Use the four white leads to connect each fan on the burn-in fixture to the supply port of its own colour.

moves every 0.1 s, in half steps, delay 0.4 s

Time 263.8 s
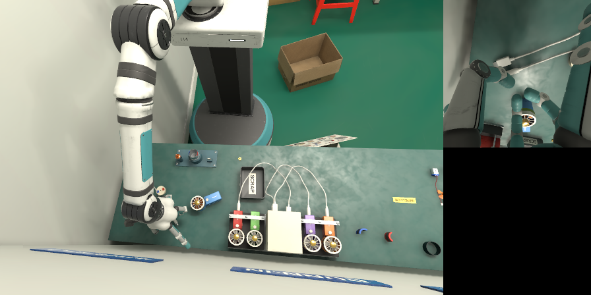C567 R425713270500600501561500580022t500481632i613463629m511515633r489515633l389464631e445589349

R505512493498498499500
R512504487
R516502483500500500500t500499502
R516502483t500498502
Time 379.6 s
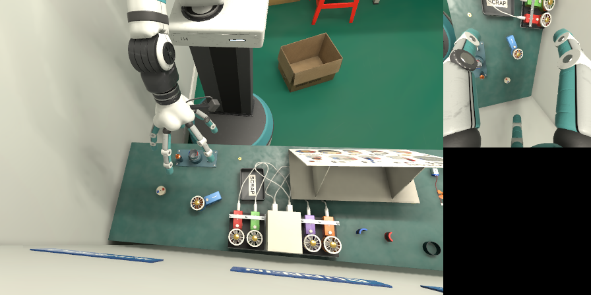C567 R456644308503593464418482446158t500410647i586472647m553573647r447573647l414472647e463524412

done
